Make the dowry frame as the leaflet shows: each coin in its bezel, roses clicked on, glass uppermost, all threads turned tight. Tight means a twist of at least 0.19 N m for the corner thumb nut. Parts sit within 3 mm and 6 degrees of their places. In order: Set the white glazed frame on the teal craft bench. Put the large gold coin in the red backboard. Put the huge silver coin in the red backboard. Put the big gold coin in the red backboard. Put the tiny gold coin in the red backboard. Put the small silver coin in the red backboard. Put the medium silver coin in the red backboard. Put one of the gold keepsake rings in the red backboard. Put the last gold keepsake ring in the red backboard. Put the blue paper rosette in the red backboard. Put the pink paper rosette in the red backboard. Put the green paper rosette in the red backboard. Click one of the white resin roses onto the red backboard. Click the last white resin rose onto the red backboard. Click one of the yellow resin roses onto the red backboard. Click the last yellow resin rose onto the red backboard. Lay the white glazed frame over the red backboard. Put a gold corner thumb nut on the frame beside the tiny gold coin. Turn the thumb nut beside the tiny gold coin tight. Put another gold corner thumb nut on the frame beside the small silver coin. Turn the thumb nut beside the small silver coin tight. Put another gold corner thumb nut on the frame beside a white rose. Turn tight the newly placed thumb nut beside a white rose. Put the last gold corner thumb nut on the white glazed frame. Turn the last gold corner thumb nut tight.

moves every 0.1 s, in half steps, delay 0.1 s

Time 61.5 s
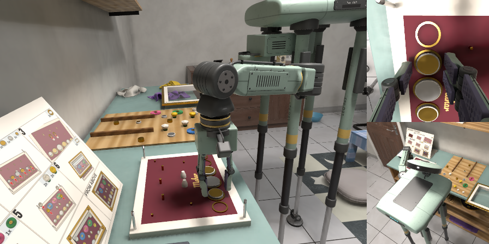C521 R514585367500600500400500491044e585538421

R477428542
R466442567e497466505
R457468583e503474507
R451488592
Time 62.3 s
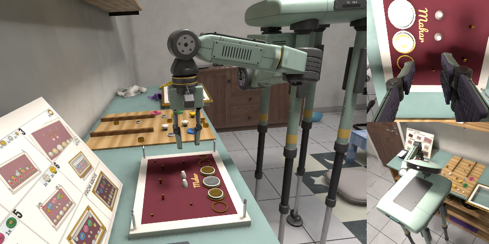C521 R498570398500600500400500491036e583529422

R448500598e467492500
R450500596e463490501
R447500600e455490501
R448500598e451492502
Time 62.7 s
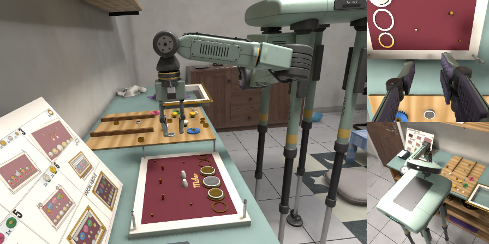C521 R487570420500600500400500491036e576527422

R450500596e446490505
R450500598e444488507
R447500600e437488510
R450500596e434488513
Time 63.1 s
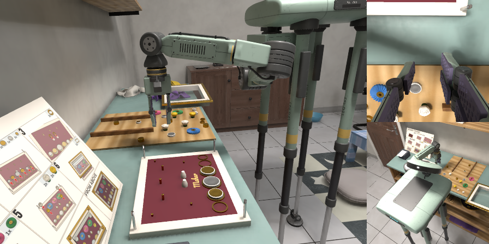C521 R475570441500600500400500491036e564524423

R450500596e431486519
R450500596e428488522
R450500596e425492526
R450500598e425492530
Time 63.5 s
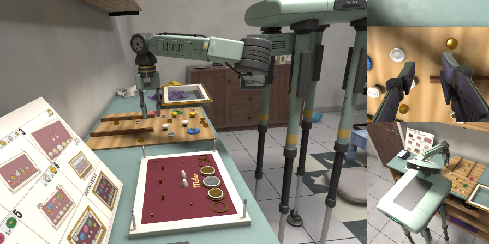C521 R464570462500600500400500491036e549521427

R450500596e423490536
R448498596e424490542
R448498596e423494546
R450502596e425496550
